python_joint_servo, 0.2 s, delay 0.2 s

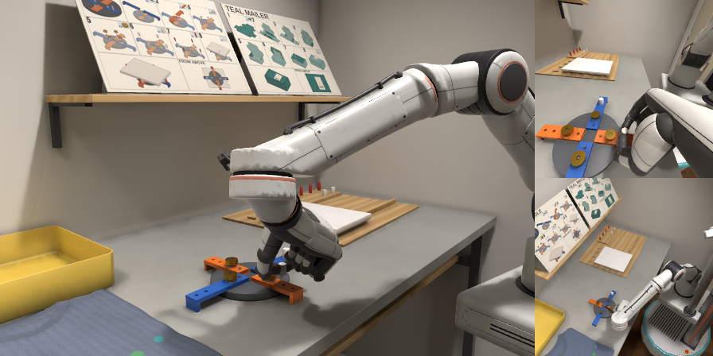R joints -79 43 70 -75 128 136, 328 518 45, 47 -1 -88, 0 -100 1, 1, tips 25 50 154, 26 81 156, 9 63 89, -14 61 80, -31 59 72. Torso joints 368. Base. Camera -278 972 358, 81 -56 -18, -57 -82 0
arm.servo_j([-1.374, 0.750, 1.221, -1.310, 2.226, 2.372])
arm.gripper.move(0.001)
arm.move_thumb(0.025, 0.050, 0.154)
arm.move_index(0.026, 0.081, 0.156)
arm.move_middle(0.009, 0.063, 0.089)
arm.move_ring(-0.014, 0.061, 0.080)
arm.move_little(-0.031, 0.059, 0.072)
torso.move(0.368)
base.move(0.000, 0.000, 0.000)

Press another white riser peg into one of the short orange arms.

arm.servo_j([-1.374, 0.744, 1.244, -1.293, 2.201, 2.396])
arm.gripper.move(0.000)
arm.move_thumb(0.028, 0.074, 0.141)
arm.move_index(0.031, 0.058, 0.142)
arm.move_middle(0.009, 0.064, 0.089)
arm.move_ring(-0.014, 0.062, 0.079)
arm.move_little(-0.030, 0.059, 0.073)
